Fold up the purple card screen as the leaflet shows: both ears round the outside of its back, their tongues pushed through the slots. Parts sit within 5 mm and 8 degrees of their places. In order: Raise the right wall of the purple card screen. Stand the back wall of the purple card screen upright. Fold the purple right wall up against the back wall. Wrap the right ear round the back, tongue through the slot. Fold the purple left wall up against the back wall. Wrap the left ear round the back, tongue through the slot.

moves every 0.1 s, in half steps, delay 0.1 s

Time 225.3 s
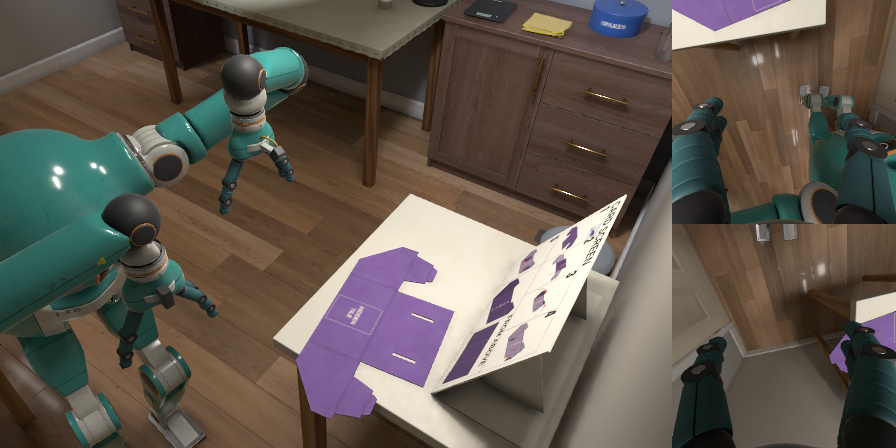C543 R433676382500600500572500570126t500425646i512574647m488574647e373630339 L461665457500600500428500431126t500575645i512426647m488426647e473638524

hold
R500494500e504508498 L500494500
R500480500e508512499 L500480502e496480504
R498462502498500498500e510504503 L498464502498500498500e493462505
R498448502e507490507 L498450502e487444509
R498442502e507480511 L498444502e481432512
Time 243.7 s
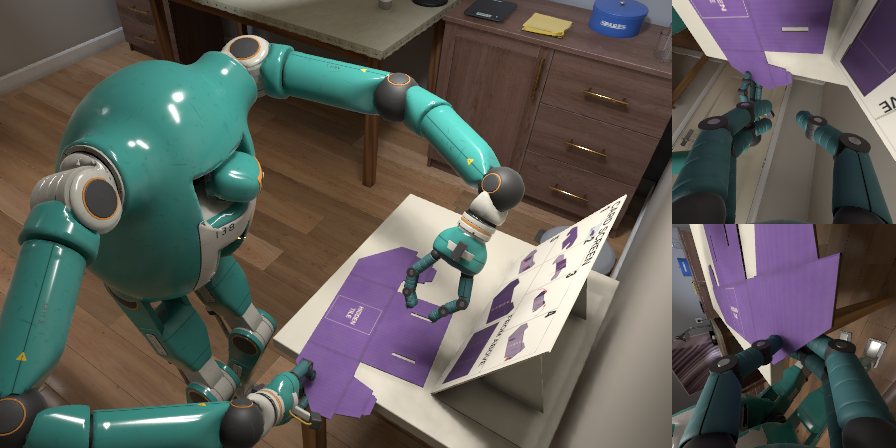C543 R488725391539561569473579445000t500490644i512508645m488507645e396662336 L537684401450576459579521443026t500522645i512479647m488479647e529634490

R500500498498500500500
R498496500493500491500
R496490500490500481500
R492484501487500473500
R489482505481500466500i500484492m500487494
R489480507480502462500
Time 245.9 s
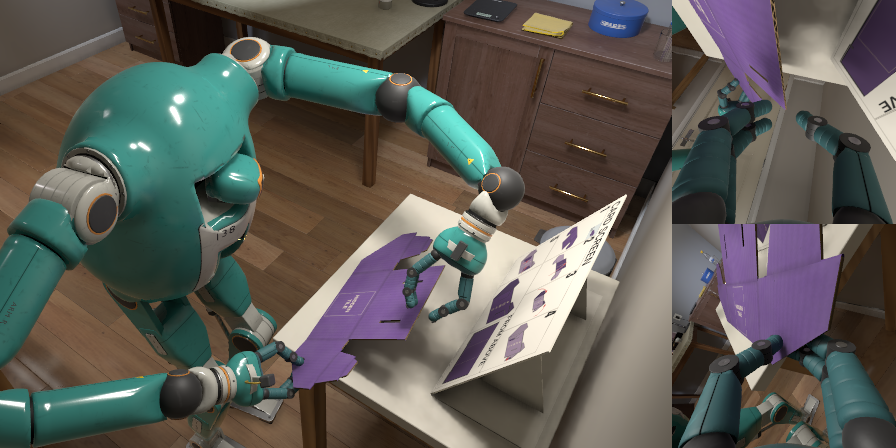C543 R483717393575544550516561423000t500491644i512508646m488506645e375660339 L537684400450576459579521443026t500522646i512479647m488479647e530635490

hold
hold
L489518491502504500500
L476534481502506502500
L470542479502508502500
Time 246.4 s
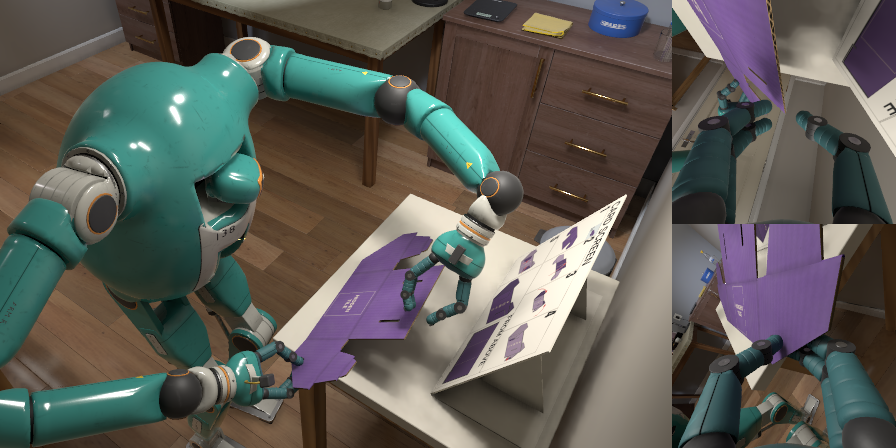C543 R482717393575544550516561423000t500491644i512508646m488506645e375660339 L534687399449576461578522441026t500522646i512479647m488479647e529637488

L472540483502510504500
L470532497505510509500
Rt500514493i500487494m500492496 L471522509507510511500
Rt500505498i500495498m500497499 L481508512505508509500
Rt500499500i500501500m500501500 L491498507
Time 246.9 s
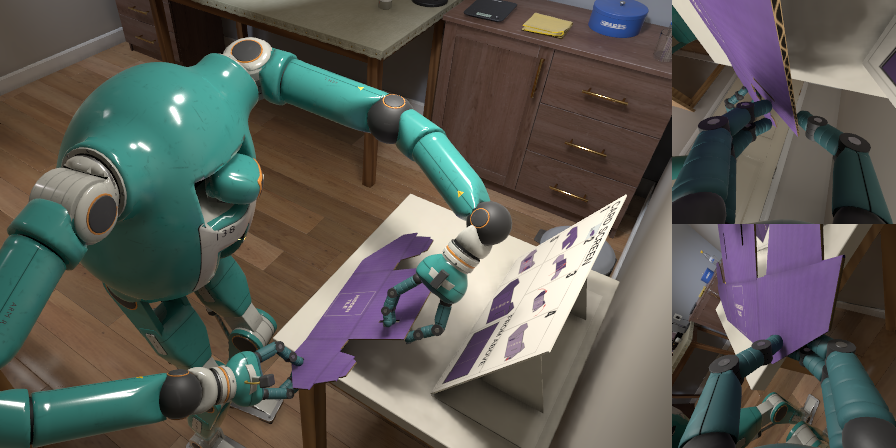C543 R482717393575544550516561423000t500490644i512509646m488506645e375660339 L527694398440574468571530436026t500522646i512479647m488479647e526642482

R500502498t500498500i500502500m500502500 L496496502
R502504498t500497500i500503500m500503500
R502504498t500496500i500503500m500504500
R504504498t500486501i500514500m500515501 L500500500
R518500498505502509500t500478501i500521500m500522501
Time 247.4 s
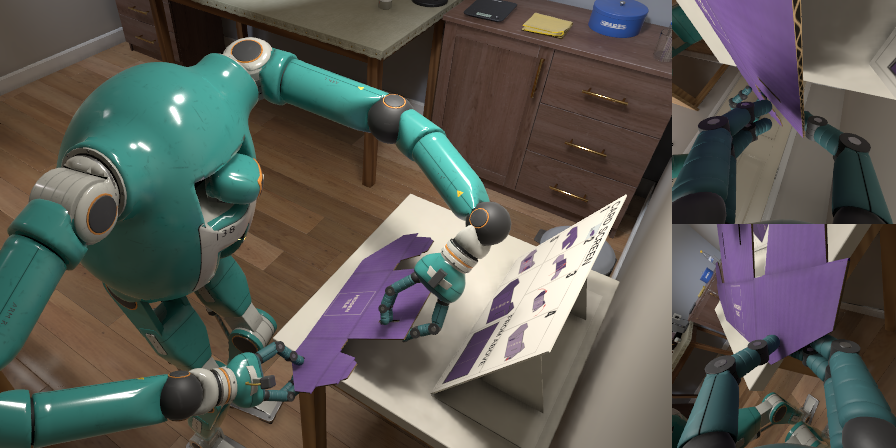C543 R483718393575544550516561422014t500483645i512515646m488513646e375661339 L526694399440574469570530436027t500522646i512479647m488479647e526642483

R532498499510504517500t500481501i500520500m500522501
R533504507507502515500
R530512521503500506500i500506500e556492488
R526516523502500504500e532524501
R517520510505500511500 L500504500
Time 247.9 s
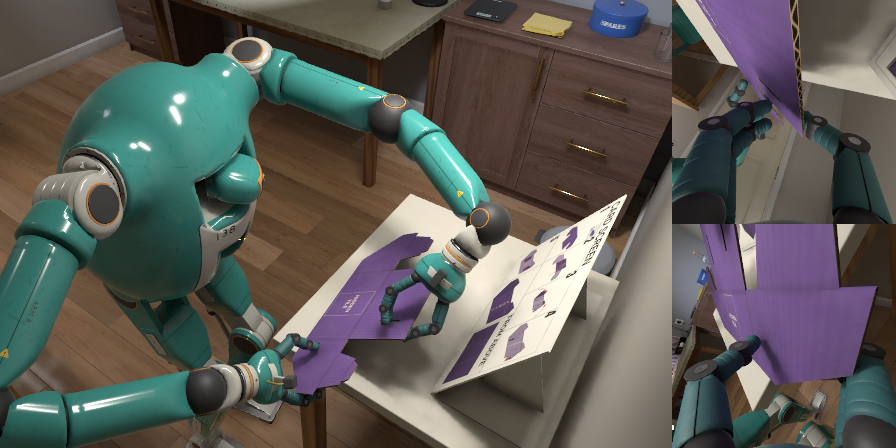C543 R490719396571548552510566426052t500465646i512534646m488534646e388657335 L526694399440574469570530436027t500522646i512479647m488479647e526642483

R512524499510502519500 L502508498
R509522495513500525500 L500508500
R507522495517500532500 L496508502t500499500
R504524496517500534500 L491508505498498498500
R504526498516500536500t500504500 L485510507497496494500
